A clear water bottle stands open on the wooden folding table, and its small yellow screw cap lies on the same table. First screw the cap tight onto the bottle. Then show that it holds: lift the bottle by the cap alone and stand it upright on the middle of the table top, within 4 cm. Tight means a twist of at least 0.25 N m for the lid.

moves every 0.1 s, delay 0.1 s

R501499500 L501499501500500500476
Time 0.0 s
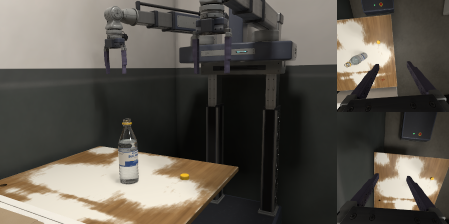C509 R442504566500600500587500451080e461441583 L530504456500600500587500451080e542441478

R500499500498501502500 L499499503500498500500
R498499498496502504500 L496499507500495500500
R496498497493503507500 L493499512500491500500
R494496495490504510500 L490499517500487500500
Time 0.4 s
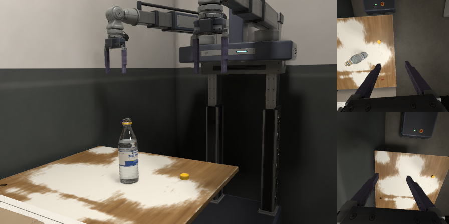C509 R442504565496600497586502449080e462441584 L529504458500600500589500455065e542441479

R494494495488506512500 L488499520500485500500
R493491494487507513500 L487499522500483500500
R492488493486506513500 L487499523500482500500
R492485493486506513500 L486499523500482500500
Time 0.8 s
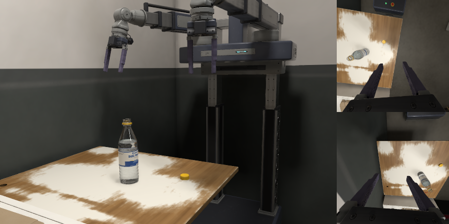C509 R439502563481597483582506443080e470441590 L525504465500600500596500473056e538441486

R493482493485506513500 L486499523500483500500
R493480493485506512500 L486499522500483500500
R493477493484505512500 L486499522500483501500
R492475493484505512500 L487499521500484501500
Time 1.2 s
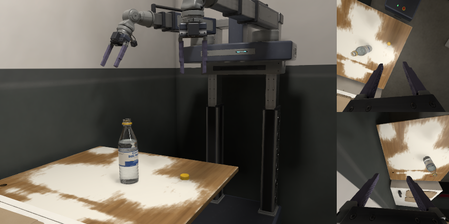C509 R435494560461585465575507434080e478441598 L518504475501600500600499501056e533441495

R493474494485505511500 L489499519500486500500
R494473495485505511500 L490499516500488500500
R495474495486504510500 L492499513500490500500
R496477496488503508500 L495499509500493500500
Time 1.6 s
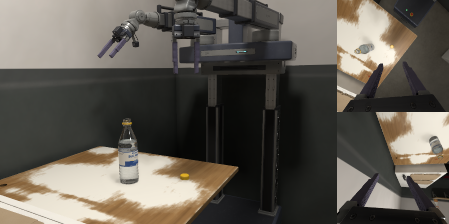C509 R432484557446569452569503428080e484441603 L513504483500600500598500520056e529441502

R497481496491502506500 L498499505500496500500
R498485498493501505500 L499499502
R499490499496501503500 L500499501
R499495500
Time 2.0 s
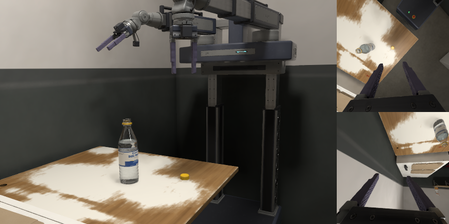C509 R431478556440558446567500426080e488441606 L512504485500600500597500525056e528441504

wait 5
R501498500 L501499500
hold
R501498500500500500500
hold
hold
R501499500
R501501500 L501501500
R501505500e500506500 L501505500e501506500
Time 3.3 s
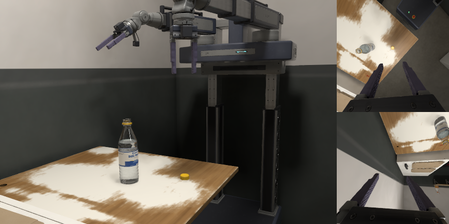C509 R431477556439557445567500425080e488441607 L512504485500600500597500525056e528441504

R501509500e500511501 L501510500e501511500
R501513500e500515501 L500514501e500515500
R501517500e500519501 L500518501e500519500
R500521501e499521500 L500522500e500521500
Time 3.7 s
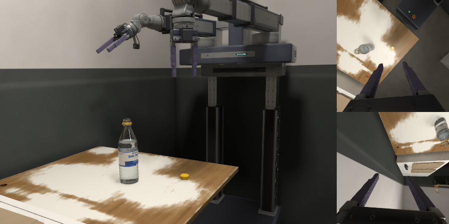C509 R431480556439557445567500425080e488445607 L512507485500600500597500525056e528445504

R500525501e499523500 L501525500e501523499
R500528500e498524499 L501529500e501524499
R501529500e498524498 L501529500e501524500
R501527500e499523499 L500529500e500523499
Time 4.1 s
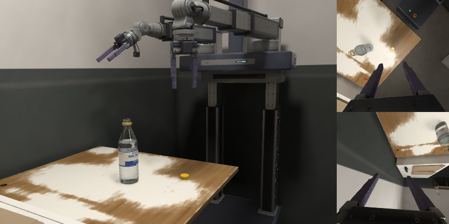C509 R431489556439558446567500425080e488454606 L512516485500600500597500525056e528454504

R501525500e500523500 L500529500e500523500
R501525500e499523500 L500529500e500523500
R501525500e500523500 L501529500e501523500
R500525500e499523500 L501529501e501523500
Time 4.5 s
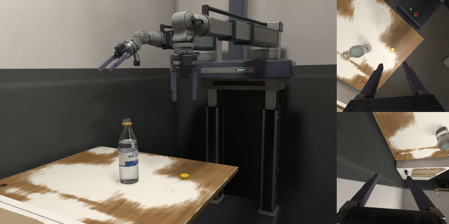C509 R431501556440559446567500425080e488464606 L512527485500600500597500525056e528464504

R500525500e499523500 L501529501e501523500
R500525501e500523500 L500529500e500523500
R501525501e500523500 L500529500e500523499
R501525500e500523500 L500529500e500523499
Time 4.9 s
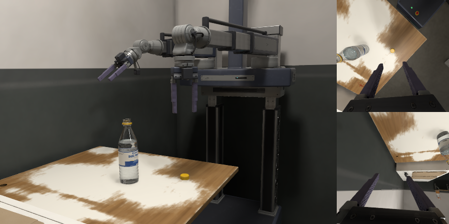C509 R431511556440559446567500425080e487474606 L512537485500600500597500525056e528474504

R501525500e500523500 L501529500e501523500
R500526500e499523500 L501529500e500523500
R500526500e499523500 L501529500e500523500
R501525500e500523500 L500529500e500523500
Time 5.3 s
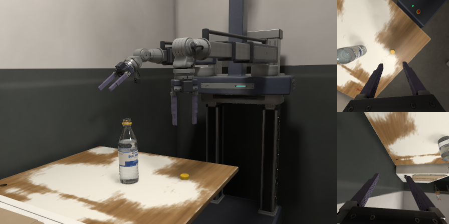C509 R431521556440559446567500425080e488484606 L512547485500600500597500525056e528484504

R501524501e500523501 L500529500e500523500
R501524501e500524501 L500529501e500524500
R500525500e499524500 L501529501e501524500
R500526500e499523499 L501529500e501523500
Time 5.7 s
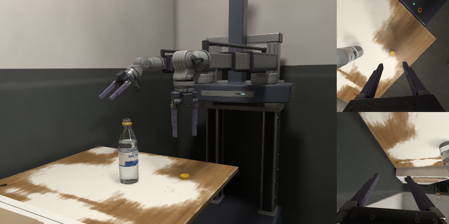C509 R431531556439559446567500425080e488494606 L512557485500600500597500525056e528494504

R501526500e499523499 L500529500e500523499
R501525500e500524500 L500529500e500524499
R501525500e500523500 L500529500e500523500
R500524500e499523500 L501528500e501523500
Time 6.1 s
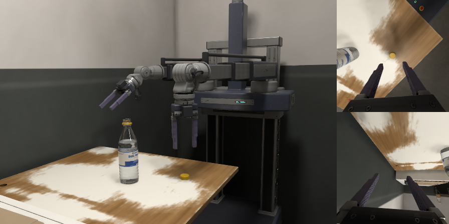C509 R431541556440559446567500425080e488504606 L512567485500600500597500525056e528504504

R500525500e499523500 L501528500e501523500
R500523500e500523501 L501527500e501523500
R501520500e501523502 L500524500e500523500
R501516501e502520502 L500519500e500520500
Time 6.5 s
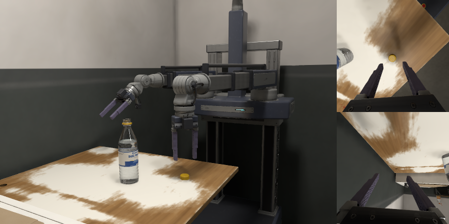C509 R431551556439558446567500425080e488514606 L512577485500600500597500525056e528514504

R501511501e501513501 L500512501e500513500
R500505500e500507500 L500506501e500507500
hold
hold
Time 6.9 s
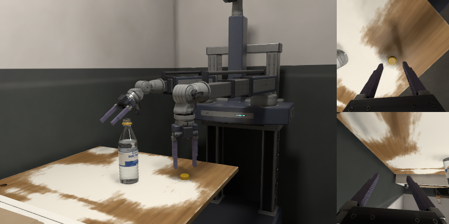C509 R431556556439557445566500425080e488520607 L512583485500600500597500525056e528520504

hold
L501499500
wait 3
L500499500
L499499500500498500500
L499499500500487500500
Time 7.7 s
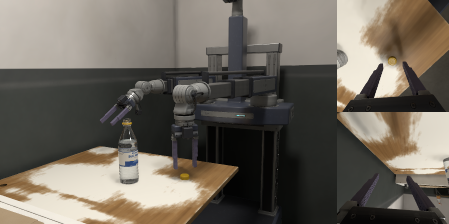C509 R431556556439557445567500425080e488520607 L512583485500600500597500525056e528520504

L500499500500474500500
L500499500500461500500
L500499500500452500500
L500499500500448501500
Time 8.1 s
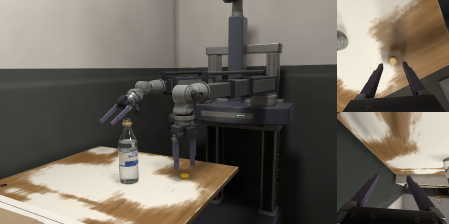C509 R431556556439557445567500425080e488520607 L512583485500600500584500555056e528520504

L501499500500447501500
L501499500500447500500
L501499500500446500500
L500499500500447500500
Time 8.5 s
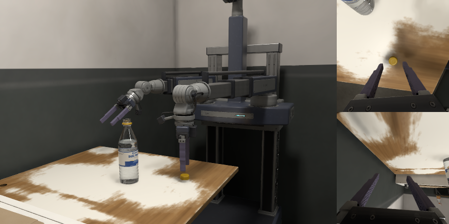C509 R431556556439557445567500425080e488520607 L512583485500600500515500599056e528520504

L500499500500448500500
L500499500500455500500
L501499501500465500500
L501499501500480500500
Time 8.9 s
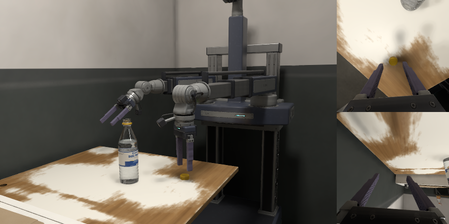C509 R431556556439557445567500425080e488520607 L512583485500600500450500587056e528520504

hold
L500499500500499500500
hold
hold
R501501500 L500502500
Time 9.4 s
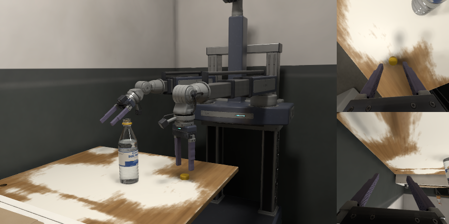C509 R431556556439557445567500425080e488520607 L512583485500600500440500580056e528520504

R501508500e500509500 L500508500e500509500
R500516500e500517500 L500516500e500517500
R500521500e500522500 L501521500e500522501
R500519501e500521501 L501520500e500521501
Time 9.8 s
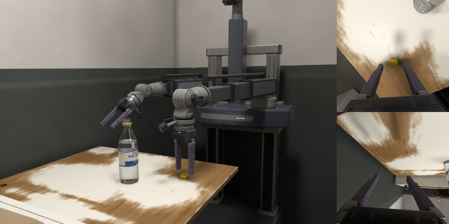C509 R431561556439557445567500425080e488524607 L512588485500600500440500580056e528524504

R501512501e500513501 L501512500e500513500
R501503500
hold
hold
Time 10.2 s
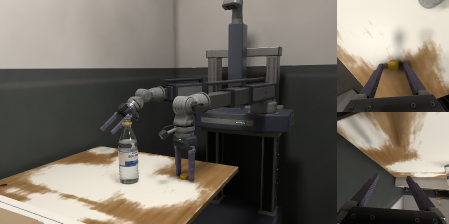C509 R431566556439557445567500425080e488530607 L512592485500600500440500580056e528530504

L500499500
hold
L500499500500500500494
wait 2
L500499500500500500494
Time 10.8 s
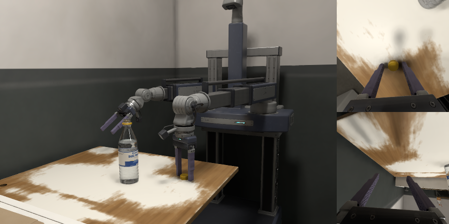C509 R431565556439557445567500425080e488529607 L512592485500600500440500580050e528529504

hold
L501499500500500500494
hold
L501499501500500500494
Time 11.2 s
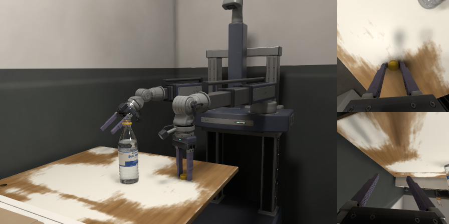C509 R431565556439557445567500425080e488529607 L512592485500600500440500580040e528529504

hold
L500499500500500500494
hold
L500499500500500500494
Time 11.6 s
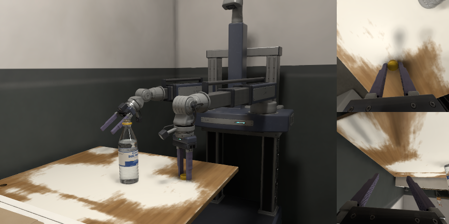C509 R431565556439557445567500425080e488529607 L512592485500600500440500580031e528529504

hold
L500499500500500500494
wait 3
R500498500 L501498500
R500494500e500496501 L501495500e501496501
R500489501e500491501 L501490500e501491501
R501484501e500485501 L500484501e501485501
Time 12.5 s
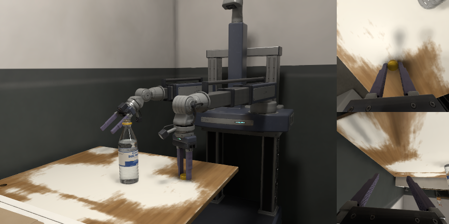C509 R431565556439557445567500425080e488529606 L512592485500600500440500580031e528529504

R501479500e500480500 L500479501e501480501
R501474500e501478501 L500474500e501478501
R500470500e502476502 L501470500e501476501
R500469500e502476502 L501469500e501476501
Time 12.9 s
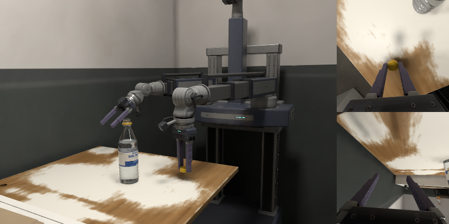C509 R431559556439557445567500425080e488521607 L512585485500600500440500580031e528521504

R500470500e501477501 L501469500e501477501
R501471500e501477501 L500468500e500477501
R501472500e501477501 L500469500e500477501
R501473500e500477501 L500469500e500477501
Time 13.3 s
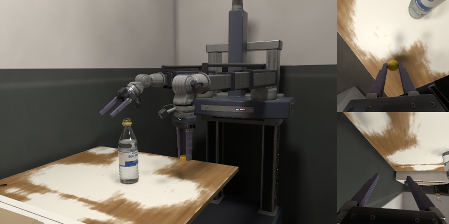C509 R431546556438556445567500425080e489511607 L512574485500600500440500580031e528511504

R500473500e500477500 L500470500e501477501
R500473500e500477501 L500470500e501477501
R500471501e501477501 L501468501e501477501
R501471501e501476501 L501468501e501476501
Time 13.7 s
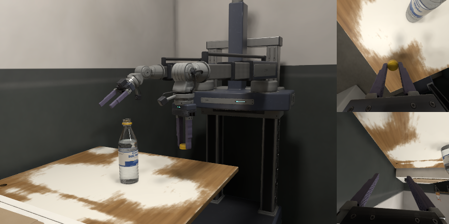C509 R431537556438556445567500425080e488501607 L512564485500600500440500580031e528501504

R501473500e501477501 L501469500e501477501
R501472500e500477500 L500468500e500477501
R500473500e500477500 L500469500e501477501
R500473500e500477500 L500469500e501477501
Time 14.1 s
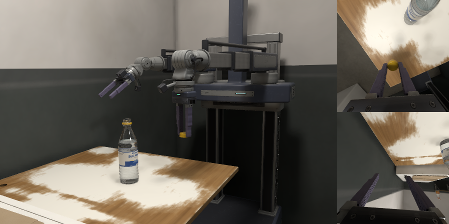C509 R431526556438556445567500425080e489491607 L512554485500600500440500580031e528491504

R500472500e500477500 L501469500e501477501
R501472500e501476501 L501469500e501476501
R501472500e501477501 L501469500e501477501
R501473500e500476500 L500470500e501476501
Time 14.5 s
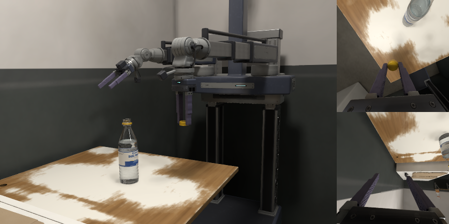C509 R431516556438556445567500425080e488481607 L512544485500600500440500580031e528481504

R500476500e499477500 L500473500e501477501
R500481500e498479499 L500478500e501479501
R500487500e499486500 L501485501e501486501
R501493501e500494501 L501493501e501494501
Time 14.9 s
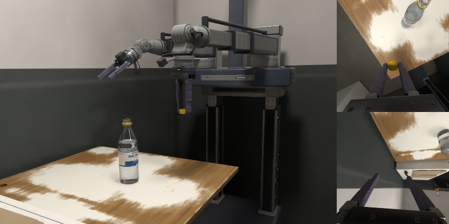C509 R431507556439557445567500425080e488472607 L512534485500600500440500580031e528472504

hold
hold
hold
L490499499500501500500
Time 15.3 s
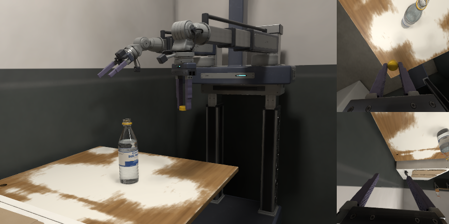C509 R431506556439557445567500425080e488470607 L512533485500600500440500580031e528470504

L479499497499502500500
L465499496499504500500
L457499495500505501500
L450499495500505501500
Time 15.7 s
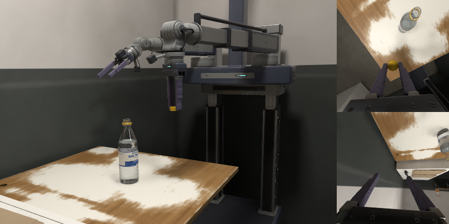C509 R431506556439557445566500425080e488470607 L502533484500600500443501583031e521470503

L448499495500505500500
L447499495500505500500
L451499494500505501500
L458499495500504501500
